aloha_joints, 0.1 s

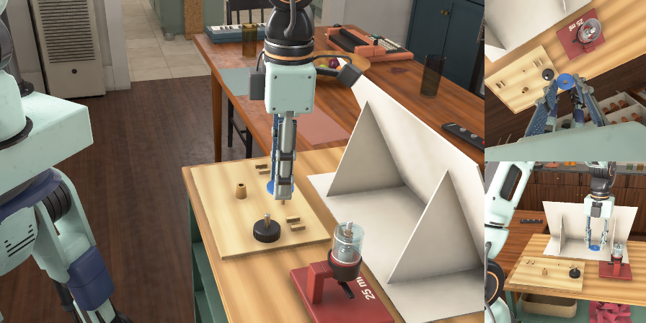R joints -10 28 9 99 -5 54 -12, 507 143 176, -1 0 -100, 53 -85 0, 40. Torso joints 430. Base. Camera 770 -431 566, -43 75 -50, 87 50 1
[-0.176, 0.490, 0.149, 1.724, -0.083, 0.940, -0.206, 0.29, 0.430, 0.000, 0.000, 0.000]

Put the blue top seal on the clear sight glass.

[-0.157, 0.568, 0.134, 1.512, -0.079, 1.073, -0.219, 0.23, 0.430, 0.000, 0.000, 0.000]
